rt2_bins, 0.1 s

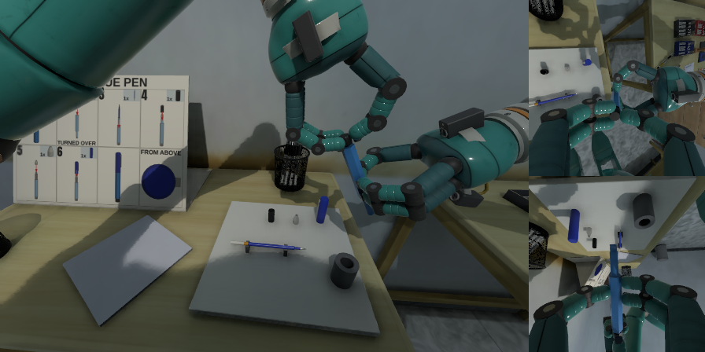R 420 -93 150, 1 88 -48, -100 0 -2, 11, tips 0 -16 130, 12 13 131, -12 12 130. L 422 -69 211, 0 -48 -88, -18 -86 48, 5, tips 0 12 130, 12 -10 131, -12 -10 131. Base. Head 6 32. Camera 197 9 296, 85 9 -52, 10 -99 0

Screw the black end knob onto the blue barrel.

0 128 128 128 128 128 128 255 128 128 128 128 128 128 128 128 128 128 128 128 128 128 128 246 128 129 128 128 128 128 128 127 128 128 128 128 128 128
